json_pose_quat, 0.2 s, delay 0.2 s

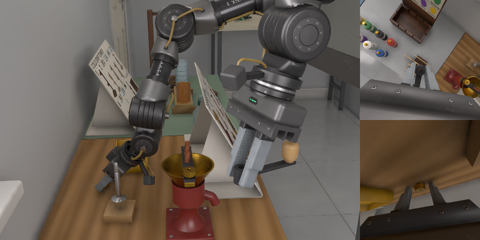R 655 -261 17, 54 -39 -75, 58 81 0, 44. L 477 296 317, 35 7 -94, 19 -98 0, 23. Base. Camera 683 793 618, -21 -90 -38, -97 24 -3
{"right": {"position": [0.655, -0.261, 0.017], "rotation": [0.340, 0.287, 0.889, -0.109], "gripper": 0.044}, "left": {"position": [0.477, 0.296, 0.317], "rotation": [0.016, -0.979, -0.095, -0.178], "gripper": 0.023}, "base": [0.000, 0.000, 0.000]}

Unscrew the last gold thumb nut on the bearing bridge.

{"right": {"position": [0.652, -0.256, 0.051], "rotation": [0.340, 0.336, 0.874, -0.090]}, "left": {"gripper": 0.000}}
